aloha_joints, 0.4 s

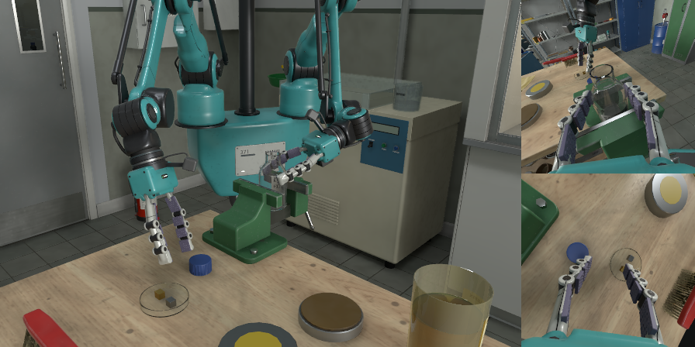R joints 26 52 135 19 75 104, 678 -402 76, 37 17 -91, 71 -69 16, 62. L joints -9 51 164 69 74 96, 529 -132 145, 14 -93 -34, -99 -14 0, 64. Torso joints 280. Camera 1457 -537 505, -88 35 -34, 37 93 1
[-0.154, 0.893, 2.860, 1.208, 1.289, 1.674, 0.55, 0.449, 0.912, 2.354, 0.328, 1.306, 1.819, 0.54, 0.280]

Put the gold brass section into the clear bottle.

[-0.155, 0.894, 2.860, 1.207, 1.288, 1.673, 0.46, 0.553, 0.986, 2.412, 0.567, 1.224, 1.914, 0.29, 0.280]
